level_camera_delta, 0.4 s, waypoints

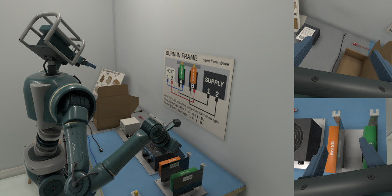R 123 489 762, 50 75 43, 65 0 -76, 60. L -400 240 1476, 68 51 52, 61 -1 -79, 110. Base. Camera 669, 0 31 95, 100 0 0

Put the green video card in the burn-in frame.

R531516456498525502500 L500500500 B500500500
